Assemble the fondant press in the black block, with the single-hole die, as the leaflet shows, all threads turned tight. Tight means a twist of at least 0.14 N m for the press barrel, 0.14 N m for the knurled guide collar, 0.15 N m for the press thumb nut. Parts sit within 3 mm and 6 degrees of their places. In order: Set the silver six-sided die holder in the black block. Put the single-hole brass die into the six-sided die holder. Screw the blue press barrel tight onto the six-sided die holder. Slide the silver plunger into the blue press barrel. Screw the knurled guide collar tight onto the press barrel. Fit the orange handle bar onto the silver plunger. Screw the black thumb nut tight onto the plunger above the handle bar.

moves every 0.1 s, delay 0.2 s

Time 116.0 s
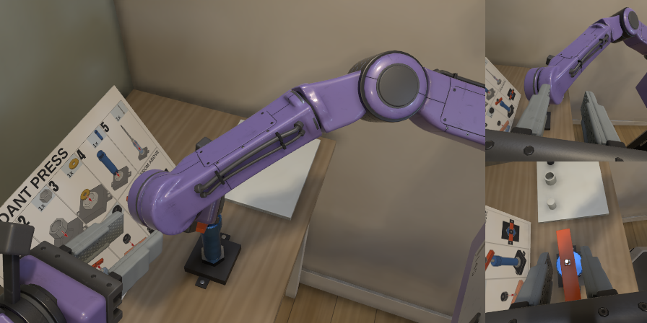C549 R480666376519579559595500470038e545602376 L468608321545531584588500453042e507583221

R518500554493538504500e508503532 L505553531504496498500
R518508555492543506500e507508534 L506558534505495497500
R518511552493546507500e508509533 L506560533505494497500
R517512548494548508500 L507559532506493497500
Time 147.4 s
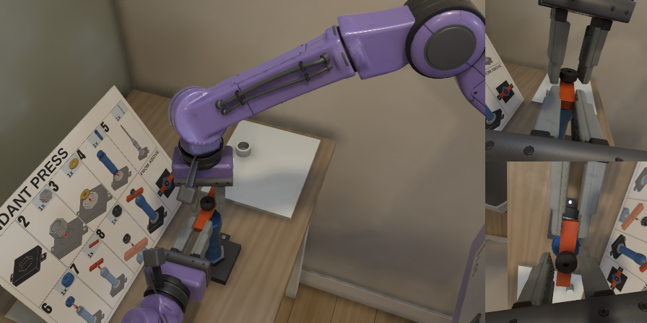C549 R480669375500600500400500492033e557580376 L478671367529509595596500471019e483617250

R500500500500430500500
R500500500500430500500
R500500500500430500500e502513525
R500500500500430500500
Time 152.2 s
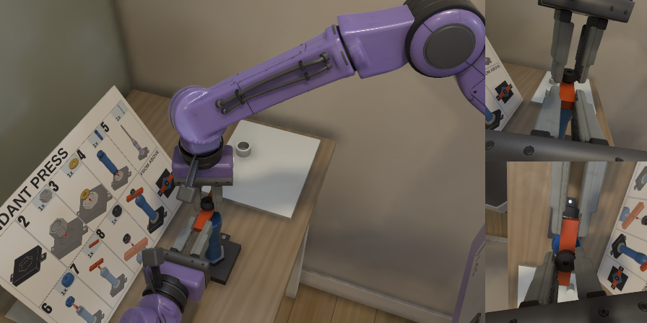C549 R480669375500600500400500500024e557580376 L478671367530509595595500470019e483617250

R501500500500435500500
R500500501500436500500
R500500500500443500467 L500499501500500500476
R500500500500463500500
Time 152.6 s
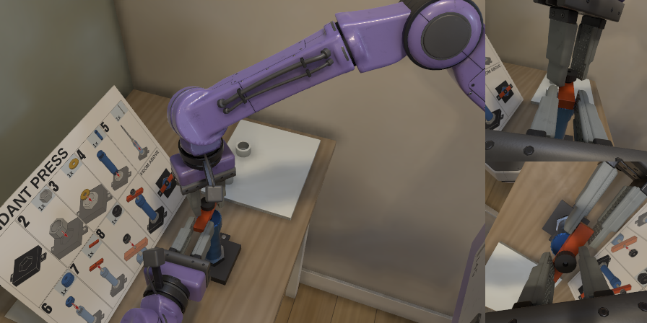C549 R480669375500600500415500447033e557582382 L478671367529509595596500471024e483617250

R500500500500481500500
hold
hold
hold
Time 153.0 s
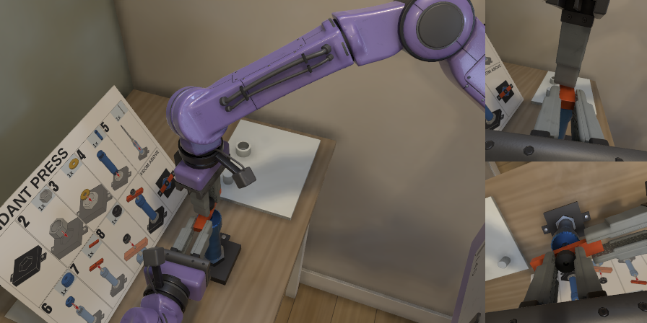C549 R480669375500600500454500411024e557584387 L478671367529509595596500471019e483617250

R501500499500504500500
R501500499500521500500e500498495
R500500499500542500500
R500501500500557500500 L500500500
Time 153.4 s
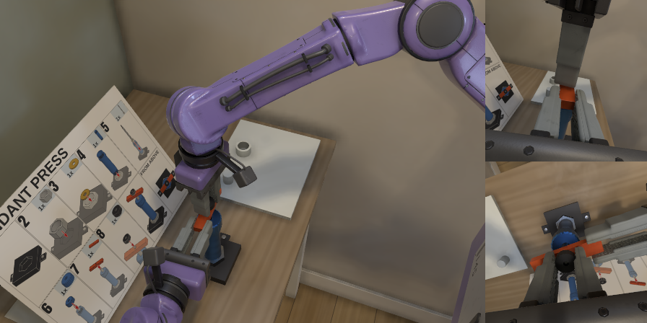C549 R480669375500600500453500412024e557584387 L478671367529509595596500471019e483617250

R500500500500560500500
R500500500501552500500
R500500500501540500500
R500500500500528500500
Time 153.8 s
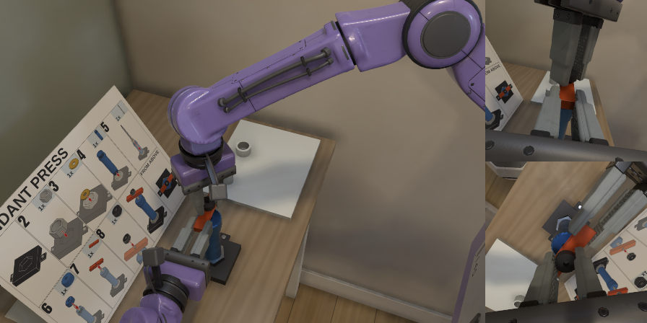C549 R480669375500600499409500458025e557582382 L478671367530509595596500470019e483617250

R500500500500519500500
R500500500500511500500e499500499
hold
hold
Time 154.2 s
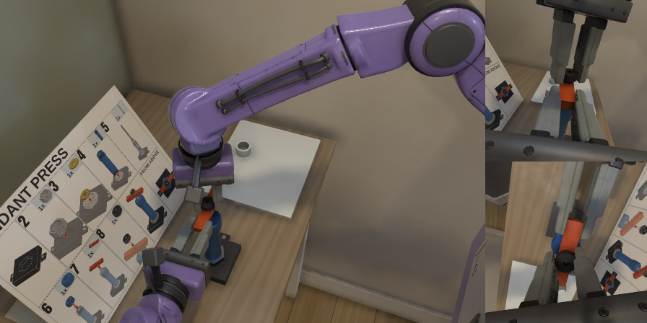C549 R480669375500600500400500490024e557580377 L478671367530509595595500470019e483617250

hold
R500500500500501500520
hold
hold
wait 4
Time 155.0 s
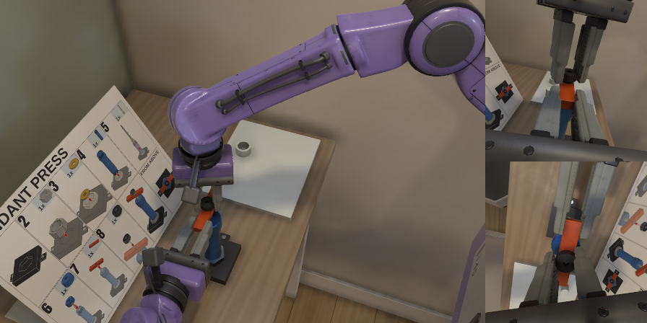C549 R480669375500600500400500492024e557580377 L478671367529509595596500470019e483617250

R500500500
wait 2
R500485500 L500499500500500500525
R501469500 L499499498
R506452499 L497499489
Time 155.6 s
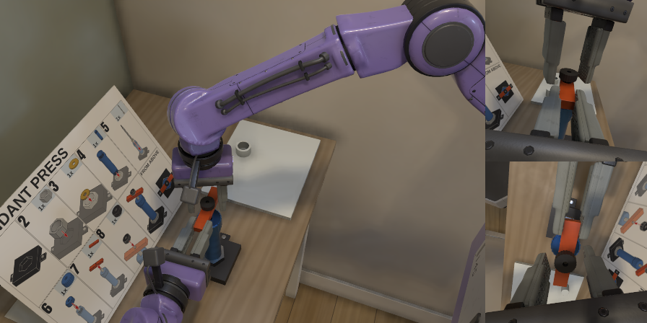C549 R480669375500600500400500493044e557581377 L478671367529509595596500471019e483617250

R511447498 L494499479
R514451498 L491496468
R513461498 L489492463
R509478499 L489490465
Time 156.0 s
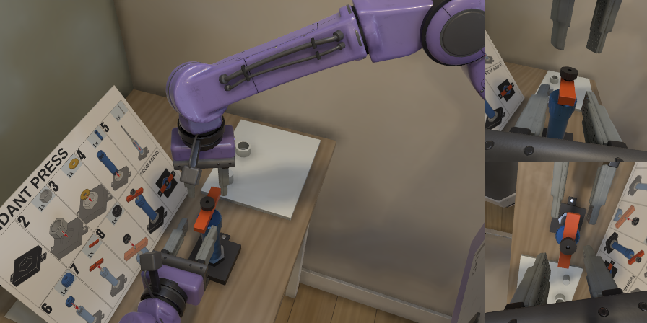C549 R481656375500600500400500493044e562575376 L477671364529509595596500471044e483616248

R504490500 L491490473
L495494485
hold
hold
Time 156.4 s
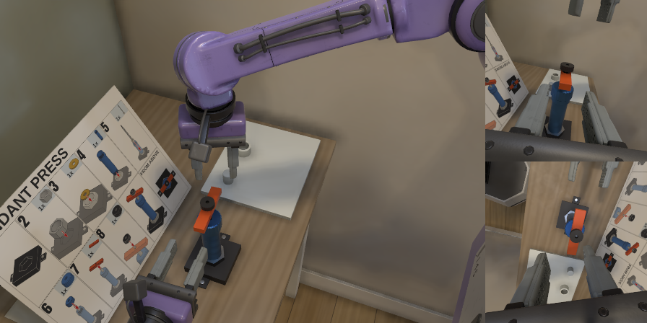C549 R485645374500600500400500493044e566570376 L473668352529509595596500471044e485613238

hold
hold
hold
hold
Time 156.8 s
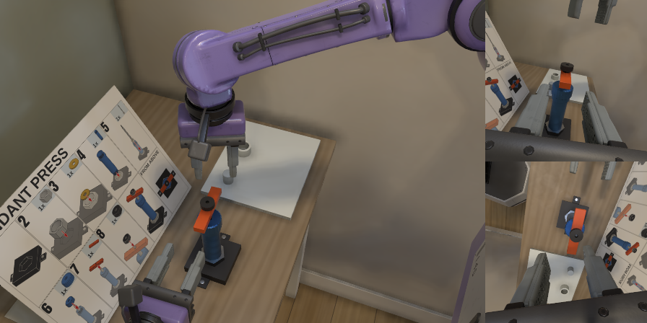C549 R485645375500600500400500493044e566570376 L473668350529509595596500471044e486613237

hold
hold
hold
hold
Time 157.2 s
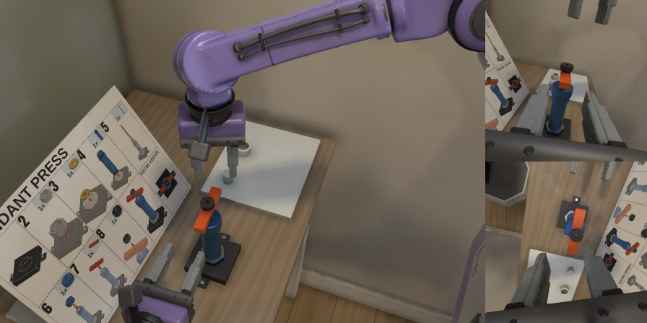C549 R485645375500600500400500493044e566570376 L473668350529509595596500471044e486613237

hold
hold
hold
hold
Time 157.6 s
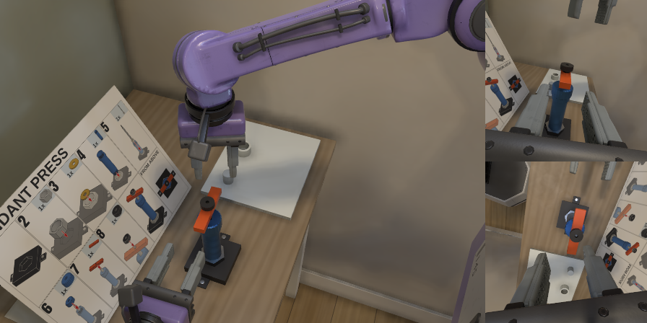C549 R485645375500600500400500493044e566570376 L473668350529509595596500471044e486613237

done
